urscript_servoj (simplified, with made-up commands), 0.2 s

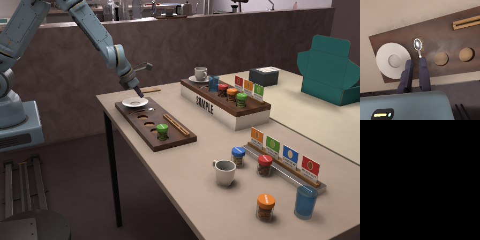R joints 13 32 -12 115 65 21 88, 577 -173 103, 49 0 -87, 0 -100 0, 14. Torso joints 527. Base. Camera 181 -1327 542, 41 81 -42, 89 -45 0
servoj([0.2344, 0.5508, -0.2037, 2.0015, 1.1394, 0.3601, 1.5324])
rq_move(205)
set_torso([0.527])
set_base([0.000, 0.000, 0.0000])

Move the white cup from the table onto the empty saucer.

servoj([0.2394, 0.5507, -0.2015, 2.0022, 1.1417, 0.3616, 1.5266])
set_base([0.001, -0.009, 0.0000])
